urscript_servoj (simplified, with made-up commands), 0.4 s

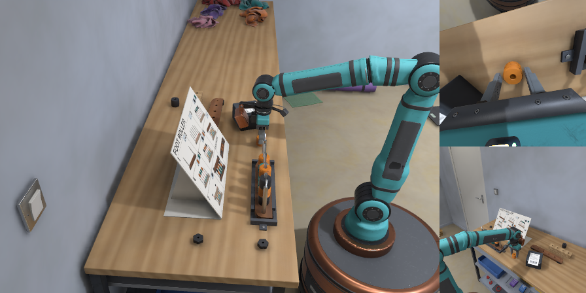R joints -8 -9 117 0 72 -11, 543 64 885, 0 0 -100, -31 95 0, 48. Base. Camera 178 1403 1824, 31 -75 -58, -93 -38 0
servoj([-0.1333, -0.1634, 2.0441, -0.0010, 1.2580, -0.1834])
rq_move(143)
set_base([0.000, 0.000, 0.0000])

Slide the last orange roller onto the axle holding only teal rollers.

servoj([-0.1414, -0.1661, 2.0206, -0.0010, 1.2861, -0.1754])
rq_move(190)
